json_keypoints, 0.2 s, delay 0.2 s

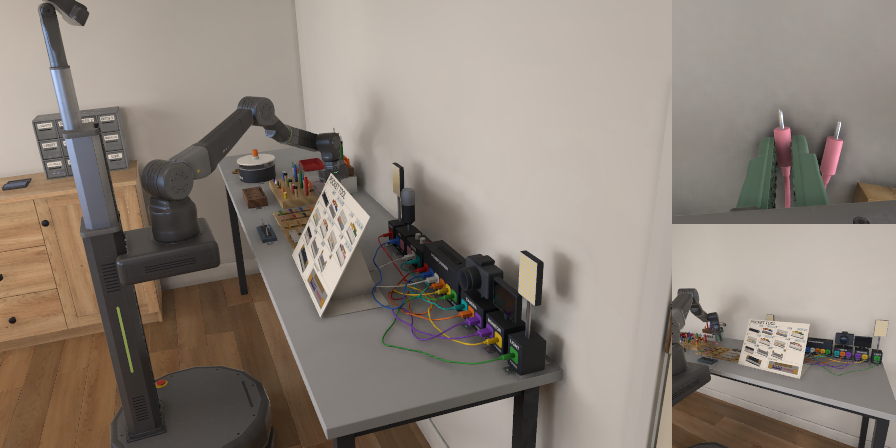R 712 315 820, 2 -14 -99, -98 -18 0, 11. Base. Camera -24 -1866 1619, 29 88 -37, 94 -34 -7
{"arm": {"points": [708.8, 331.8, 939.0, 726.6, 317.9, 820.2, 696.5, 312.5, 820.2]}, "base": [0.0, 0.0, 0.000]}

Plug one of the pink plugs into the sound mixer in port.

{"arm": {"points": [702.7, 253.5, 982.3, 715.8, 237.3, 863.7, 696.1, 233.8, 863.7]}, "base": [0.0, -0.1, 0.000]}
